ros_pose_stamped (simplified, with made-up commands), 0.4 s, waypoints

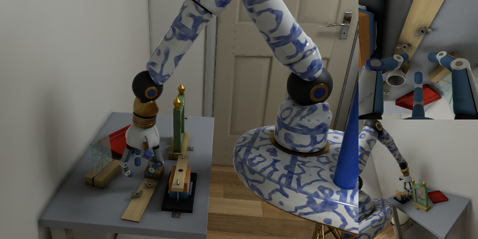R 446 233 61, 15 1 -99, 98 13 15, 42, tips 0 -29 147, 25 14 147, -25 15 147. Base. Camera 29 888 608, 37 -81 -46, -91 -41 0
pose: {position: {x: 0.4465, y: 0.2333, z: 0.0613}, orientation: {x: 0.658, y: 0.749, z: 0.053, w: 0.054}}
gripper: {position: 0.0418}
thumb: {thumb_x: 0.0000, thumb_y: -0.0286, thumb_z: 0.1466}
index: {index_x: 0.0252, index_y: 0.0143, index_z: 0.1465}
middle: {middle_x: -0.0250, middle_y: 0.0149, middle_z: 0.1467}
base: {forward: 0.0000, left: 0.0000, turn_left: 0.000}

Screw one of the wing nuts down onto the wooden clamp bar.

pose: {position: {x: 0.4278, y: 0.2307, z: 0.0659}, orientation: {x: 0.454, y: 0.891, z: 0.013, w: 0.024}}
gripper: {position: 0.0254}
thumb: {thumb_x: 0.0000, thumb_y: -0.0229, thumb_z: 0.1451}
index: {index_x: 0.0190, index_y: 0.0108, index_z: 0.1445}
middle: {middle_x: -0.0184, middle_y: 0.0106, middle_z: 0.1447}
